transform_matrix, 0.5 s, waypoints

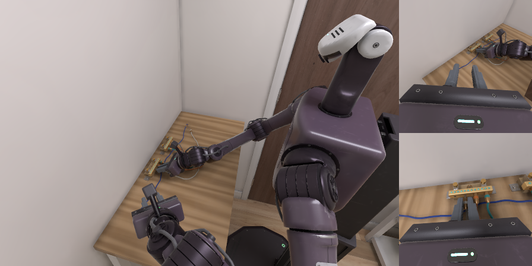R 594 112 34, 79 23 -57, 25 -97 -6, 9. L 416 352 236, 71 -50 -50, -57 -82 0, 28. Base. Camera 153 578 730, 37 -70 -61, -87 -49 3
right matrix: 0.562 0.246 0.790 0.594 0.096 -0.968 0.234 0.112 0.822 -0.056 -0.567 0.034; gripper: 0.009
left matrix: 0.412 -0.574 0.708 0.416 -0.283 -0.819 -0.499 0.352 0.866 0.005 -0.500 0.236; gripper: 0.028
base: 0.000 0.000 0.000

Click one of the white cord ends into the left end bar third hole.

right matrix: 0.601 0.241 0.762 0.604 -0.068 -0.935 0.348 0.113 0.797 -0.261 -0.545 0.035; gripper: 0.000
left matrix: 0.414 -0.571 0.709 0.416 -0.282 -0.821 -0.497 0.351 0.866 0.006 -0.501 0.237
base: -0.001 0.000 0.000
